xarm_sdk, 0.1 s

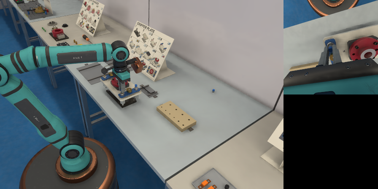R 381 -36 984, 0 0 -100, -20 98 0, 13. Base. Camera 110 -1021 1700, 29 75 -59, 93 -37 -1
arm.set_servo_cartesian([381.2, -36.3, 983.6, 179.8, 0.1, -168.2])
arm.set_gripper_position(98)
base.move(0.0, 0.0, 0.0)

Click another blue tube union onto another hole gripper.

arm.set_servo_cartesian([381.0, -35.9, 974.8, 179.8, 0.1, -168.2])
arm.set_gripper_position(0)
base.move(0.0, 0.1, 0.0)
